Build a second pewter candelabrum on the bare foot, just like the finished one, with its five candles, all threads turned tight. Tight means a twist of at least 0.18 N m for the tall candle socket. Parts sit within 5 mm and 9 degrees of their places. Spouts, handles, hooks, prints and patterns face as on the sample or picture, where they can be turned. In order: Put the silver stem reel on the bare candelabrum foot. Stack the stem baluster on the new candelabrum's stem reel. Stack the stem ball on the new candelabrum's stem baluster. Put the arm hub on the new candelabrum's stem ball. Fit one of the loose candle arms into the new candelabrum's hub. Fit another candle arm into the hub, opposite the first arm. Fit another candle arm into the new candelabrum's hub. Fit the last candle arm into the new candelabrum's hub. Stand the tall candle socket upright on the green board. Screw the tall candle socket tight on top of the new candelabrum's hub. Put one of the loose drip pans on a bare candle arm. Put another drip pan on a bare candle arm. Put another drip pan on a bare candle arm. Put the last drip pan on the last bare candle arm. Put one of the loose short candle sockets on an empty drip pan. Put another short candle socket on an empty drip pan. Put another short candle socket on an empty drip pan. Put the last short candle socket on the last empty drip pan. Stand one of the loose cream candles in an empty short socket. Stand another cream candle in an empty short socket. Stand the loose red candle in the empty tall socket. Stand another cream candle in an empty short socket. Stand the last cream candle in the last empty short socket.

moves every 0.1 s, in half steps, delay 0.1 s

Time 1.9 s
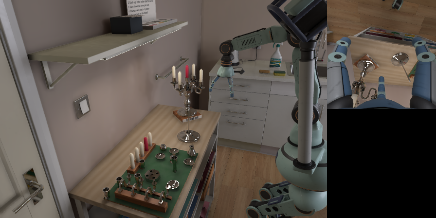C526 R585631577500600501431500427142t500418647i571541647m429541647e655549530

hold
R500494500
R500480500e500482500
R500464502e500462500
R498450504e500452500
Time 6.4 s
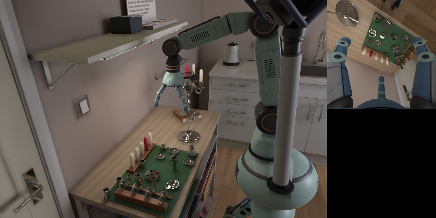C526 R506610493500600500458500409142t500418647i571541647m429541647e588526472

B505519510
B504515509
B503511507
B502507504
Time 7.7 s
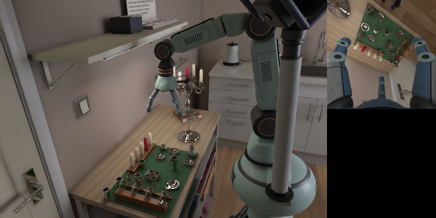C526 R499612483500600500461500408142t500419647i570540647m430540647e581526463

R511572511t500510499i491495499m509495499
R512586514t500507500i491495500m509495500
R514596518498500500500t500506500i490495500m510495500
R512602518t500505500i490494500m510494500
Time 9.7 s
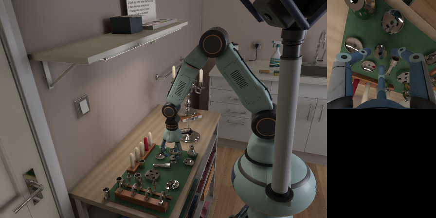C526 R504679492500600500461500408052t500465647i529516646m471517646e546543477

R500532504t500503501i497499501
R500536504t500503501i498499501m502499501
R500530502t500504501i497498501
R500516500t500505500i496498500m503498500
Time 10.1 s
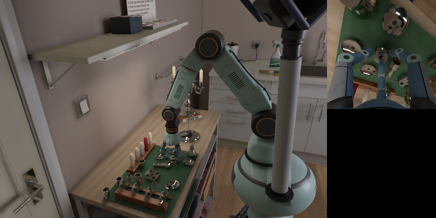C526 R503685492501600500461500408042t500469647i524514646m476514646e542546478

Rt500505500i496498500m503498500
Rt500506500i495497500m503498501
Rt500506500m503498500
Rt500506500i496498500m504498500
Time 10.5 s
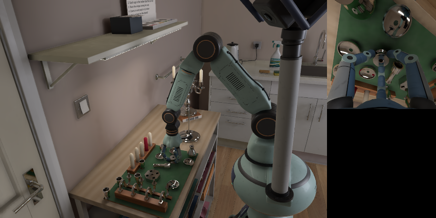C526 R503687492500600500461500408032t500475647i519511647m479512646e541547479

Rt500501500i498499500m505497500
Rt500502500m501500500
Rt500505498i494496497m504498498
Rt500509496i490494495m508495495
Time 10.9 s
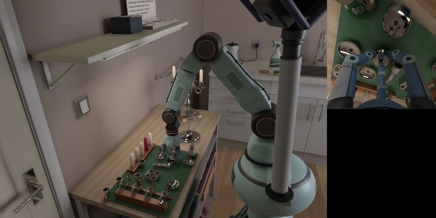C526 R503687492500600500461500408027t500478647i518510647m482511647e541547479

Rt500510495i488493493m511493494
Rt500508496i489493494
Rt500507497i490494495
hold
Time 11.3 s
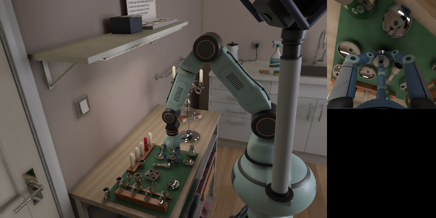C526 R503687492500600500461500408022t500482646i515509646m482510646e541547479

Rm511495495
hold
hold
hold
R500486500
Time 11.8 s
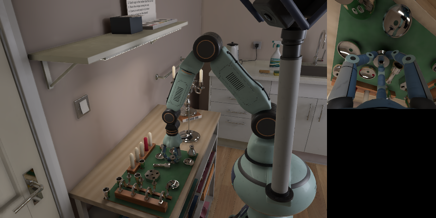C526 R503687492500600500461500408022t500482646i516509646m483510646e541547479

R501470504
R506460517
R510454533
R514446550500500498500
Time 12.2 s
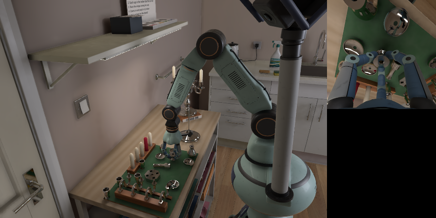C526 R504682494500600500461500408022t500482646i516509646m483510646e545544478

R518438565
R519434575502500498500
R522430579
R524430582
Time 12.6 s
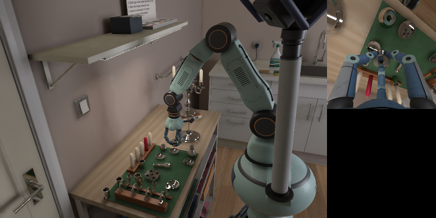C526 R508669507501600500461501408022t500482646i516509646m483510646e554538481

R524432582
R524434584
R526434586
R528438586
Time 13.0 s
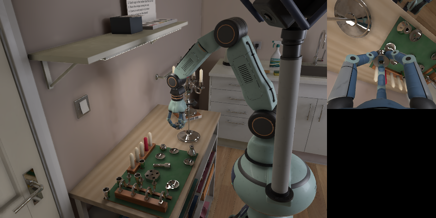C526 R513654525501600501461501408022t500482646i516509646m483510646e563535483

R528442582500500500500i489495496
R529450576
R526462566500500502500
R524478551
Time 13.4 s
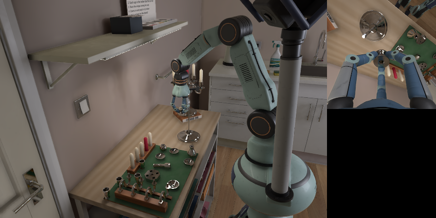C526 R519641543501600500461500408022t500482646i516509646m483510646e568534487

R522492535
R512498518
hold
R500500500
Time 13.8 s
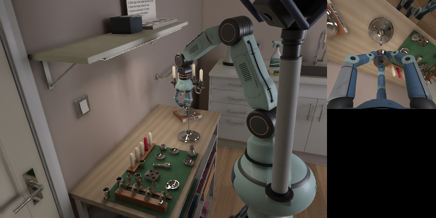C526 R523638551500600500461500408022t500482646i515509647m483510646e569535490

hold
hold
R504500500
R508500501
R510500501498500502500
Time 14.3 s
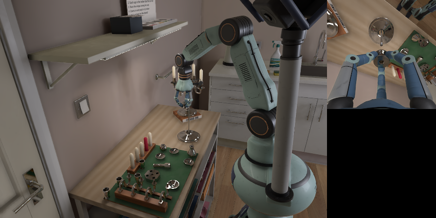C526 R524639552500600500461500408022t500482646i515509647m483510646e569535490

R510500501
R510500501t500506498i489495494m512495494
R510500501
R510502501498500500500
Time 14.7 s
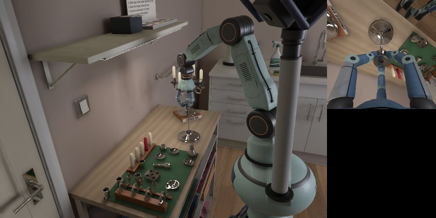C526 R526639552500600499461499408022t500482646i515509646m483510646e570535490

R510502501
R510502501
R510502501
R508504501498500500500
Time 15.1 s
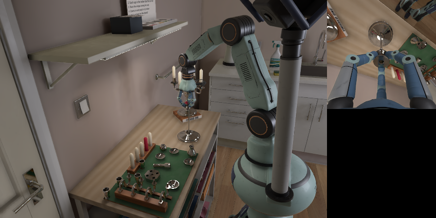C526 R528639552500600498461498408022t500482646i515509646m483510646e570534490

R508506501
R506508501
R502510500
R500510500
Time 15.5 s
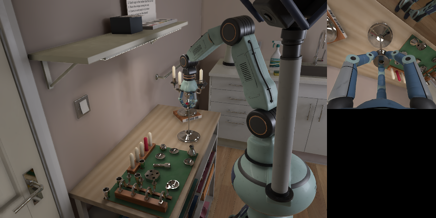C526 R530641552500600497461497408022t500482646i515509646m483510646e571535491

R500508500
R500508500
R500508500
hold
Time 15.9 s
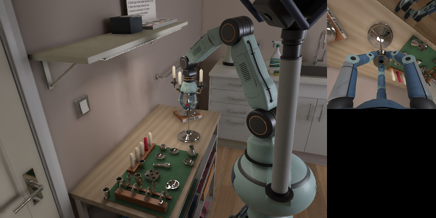C526 R530643552500600497461497408022t500482646i515509646m483510646e570535492

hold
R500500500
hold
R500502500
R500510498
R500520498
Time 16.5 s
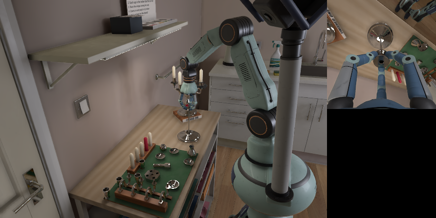C526 R530644552500600497461497408022t500482646i515509646m483510646e570535492

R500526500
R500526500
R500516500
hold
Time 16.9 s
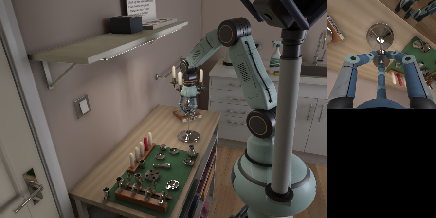C526 R530649552500600497461497408022t500481646i515509646m483510646e568537494

hold
R500504502t500504498i491497496m509497496
R501510504498502500500t500501500i497499499m503499499
R503514506496502501500t500499500i501500500m499500500
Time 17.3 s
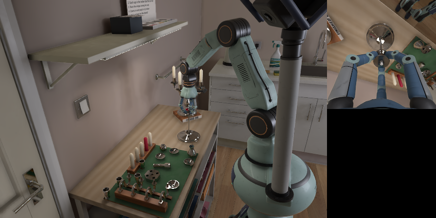C526 R530651552500600497461497408022t500481646i516509646m483510646e568537494

R503516508491500505500t500497500i503501500m497501500
R503520508485500508500t500495500i504502500m496502500
R503524506479500509500
R501526504474500511500
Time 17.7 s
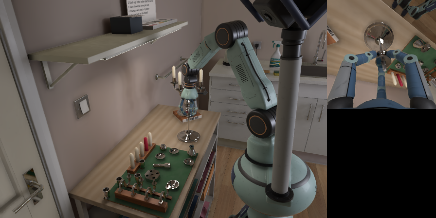C526 R530655554496599488461488409031t500478646i520512647m479512646e567540499

R501528504472500513500i500500499
R501530504470500514500
R502532502470500512500i499499499m501499499
R502534502474502511500i498499499
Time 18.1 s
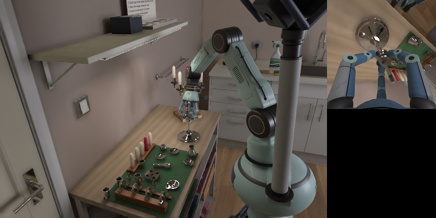C526 R530661554487594468463465414034t500476646i521512646m477513646e566547510

R502534502479502509500m502499499
R500536502485500506500
R500538502
R500538500i497499499
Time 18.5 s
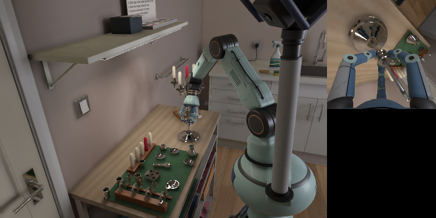C526 R530668554482588455465452420034t500476646i521512646m477513646e566556520

R500536498m502499499
R500536500
R500532500m503499499
R500528500
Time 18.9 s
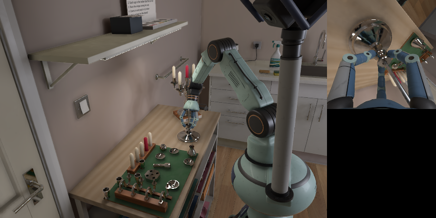C526 R530676554482588455465452420033t500476646i521512646m478512646e564560523

R500522500
R500516500
R502512500i497499500
hold
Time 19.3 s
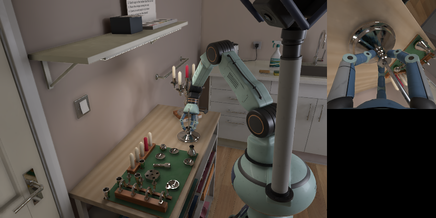C526 R530681554482588455465452420033t500476646i521512646m478512646e563563525

hold
R500500500
hold
Rt500494500i504504499m497503500
R500496500t500488500i509506499m492506500
R500492500t500487500i510507499m491506501
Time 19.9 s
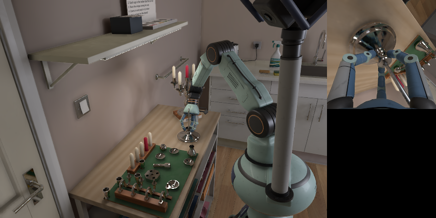C526 R530681554482588455465452420033t500476646i520512646m478513646e563564526

R500492500t500492500i508504500
Rt500499501i504501501m498501501
Ri501499501
Rt500502500m501499500
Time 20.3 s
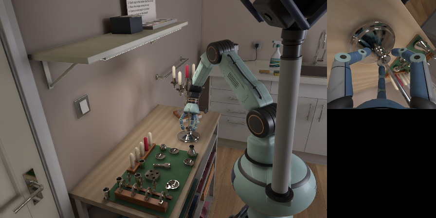C526 R530680554482588455465452420055t500464646i530518646m470518646e563563525

R500498502
R503486506t500501500i499500500m501499500
R506472515
R508462519
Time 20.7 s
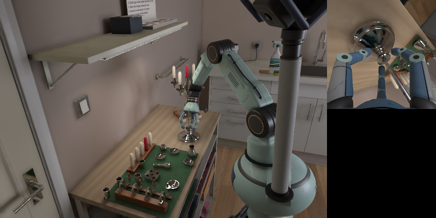C526 R531678555482588455465452420052t500466647i529517647m471517647e564562525

R507456521502500500500
R503458512506500497500
R498462500511502493500
R493460475518502488500
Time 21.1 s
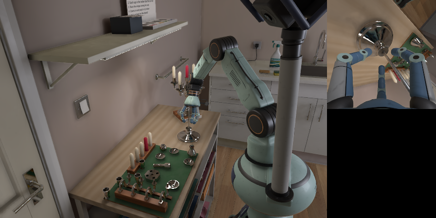C526 R532669558483589458464455418052t500466647i529517647m471517647e566558523

R496460451524502483500
R503466426529504479500
R513480409531506480500
R518496401528506483500
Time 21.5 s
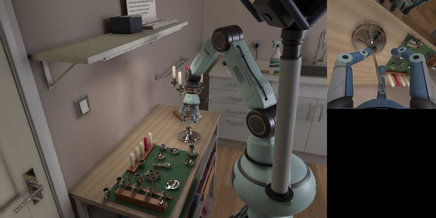C526 R532662547494597476457476413052t500466647i529517647m471517647e566545507

R519506398526506485500
R515516397522508489500
R508522400517508492500
R498528405510508497500
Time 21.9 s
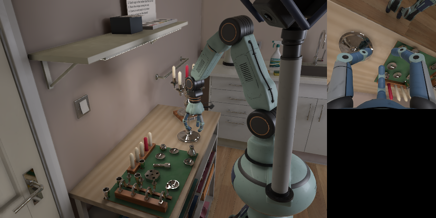C526 R536664525502600495451497413052t500466647i529517647m471517647e568534487

R486528414508506501500
R475526428504506502500
R468522446500506502500
R470516464500504504500
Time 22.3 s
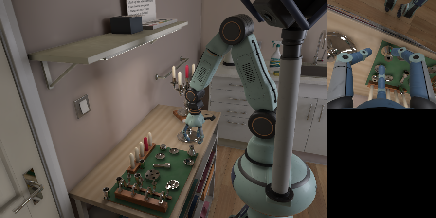C526 R532670508502600501447502416052t500466647i529517647m471517647e567532480

R474510479
R485504490498502502500
hold
hold
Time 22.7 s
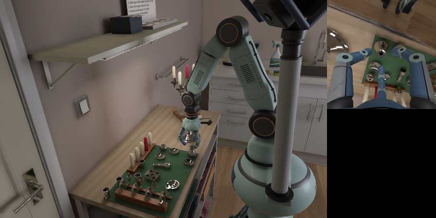C526 R528672503500600500445500416052t500466647i529517647m471517647e563534479

hold
R502512500t500506500i496497500m504497500
R502526500
R502528500t500506500i496497500m504497500
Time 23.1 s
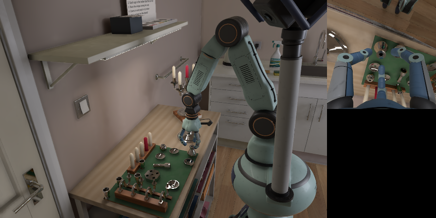C526 R528673504500600500445500416047t500469647i528516647m473516647e562534479

R500524500t500506500i496498500m504497500
R500514500t500505500i496498500m504498500
Rt500506500i496498500m504498500
Rt500506500i496498500m505498500
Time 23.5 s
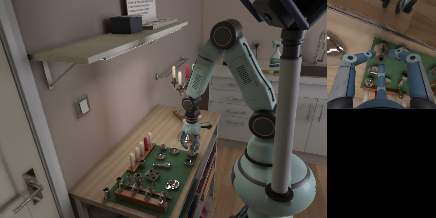C526 R528678504500600500445500416035t500476647i523513647m477513647e559537482

Rt500505500i496498500m504498500
Rt500501500i496498500m504497500
Ri496497500m504497500
Ri496497500m504497500
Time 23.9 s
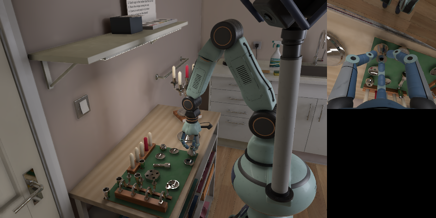C526 R528678504500600500445500416026t500479647i519511647m482510647e559537482

Ri495497500m501500500
Rt500508497i493496496m508496496
Rt500514494i486493492m515492492
Rt500514494m515492492
hold
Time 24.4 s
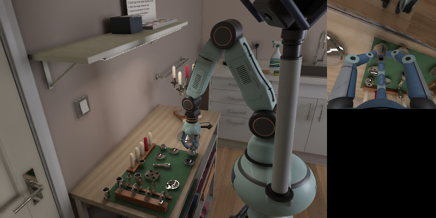C526 R528678504500600500445500416023t500480647i516509646m483509647e559537482

Ri487492493
hold
R500500500
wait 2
R500486502
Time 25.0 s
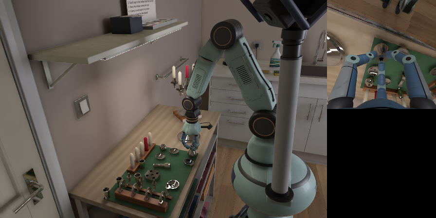C526 R528678504500600500445500416022t500481647i516510646m484509646e559537482

R498470504
R496458518500500502500i486491492m515490492
R494448534498500502500t500514493i484490490m516489490
R490436551t500516493i482489489m518488489
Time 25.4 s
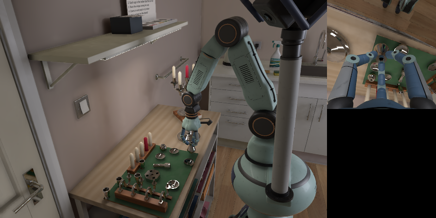C526 R528671506499600500445499416022t500481647i516510646m484509646e563534480

R488428563498500500500t500517492i481489488m519488488
R487422573498500500500
R485420575t500516492i482488489
R485418577
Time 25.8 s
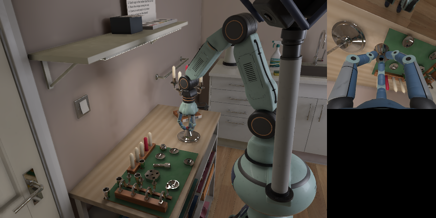C526 R525655520499600498445498417021t500481646i516510646m484509646e569531479

R487420577
R490422579
R492428580
R497440576502500500500
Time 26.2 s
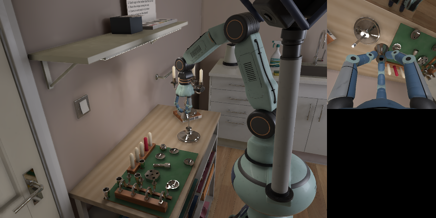C526 R522638537499600498445498416021t500481646i516509646m484509646e572531481

R502454569504500500500
R506472553
R509486539502500498500
R505496521
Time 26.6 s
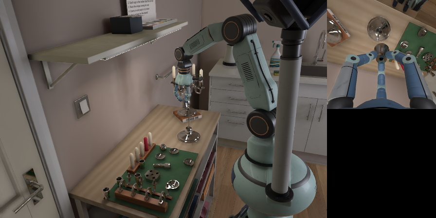C526 R523630551499600499445499417021t500481646i516509646m484509646e571533486

hold
hold
hold
R514498498502500500500
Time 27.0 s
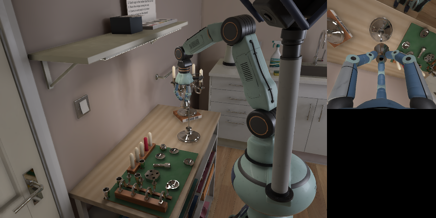C526 R523630552500600500445500417021t500481646i516509646m484509646e571534488

R527498497
R529498497502500500500
R522498499502500498500
R512502499502500498500
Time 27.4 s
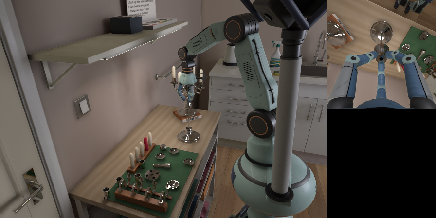C526 R528630552500600501445501417021t500481646i516509646m484509646e573532486

R506506499
R504506499
R502508500
R500512500
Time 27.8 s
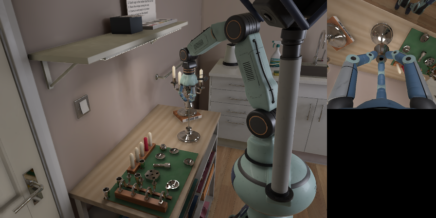C526 R530632552501600502445502417021t500481646i516509646m484509646e573532486

R500518500
R500532500i483487489
R500544498
R500550498
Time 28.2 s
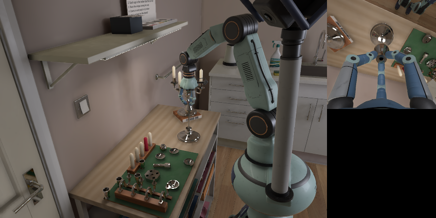C526 R530638552501600502445502417021t500481647i516509646m484509646e572533487

R500556498
R500558500
R502558498
R502554498
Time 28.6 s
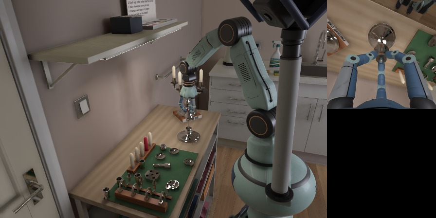C526 R529650552501600502445502417021t500481647i516509646m484509646e569536492

R502548498
R502538498
R502528498
R502520498
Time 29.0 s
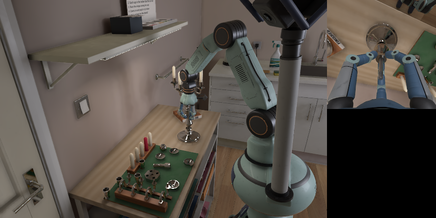C526 R529660552500600502445502417021t500481647i516509646m484509646e565539496

R502512498
R502510498
R502510498
hold
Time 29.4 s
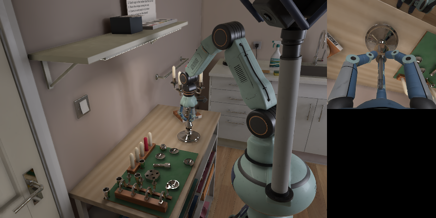C526 R529663552500600502445502417021t500481647i516509646m484509646e564540498

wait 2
Rt500509496i491493495m510494495
Rt500501500i499500500m501500500
R502498498t500498500i502501500m498501500
Rt500496500i504502500m497502500
